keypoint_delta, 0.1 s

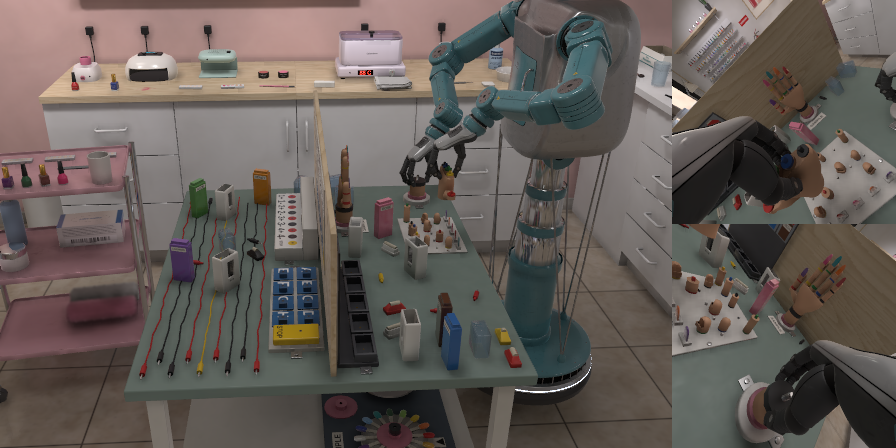R 255 851 1977, 1 100 -1, -90 0 -44, 40, tips 11 15 124, 22 68 125, 4 73 125. L 295 719 1724, 0 100 0, 100 0 5, 25, tips 15 -25 124, 21 -64 125, 4 -65 125. Base. Camera 921, 0 45 89, 100 0 0

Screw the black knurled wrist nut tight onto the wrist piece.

R500500501484500499516500504t507519497i498489497m500492498 L500499501485501499515501501t501480494i500510497m500509496 B500500500
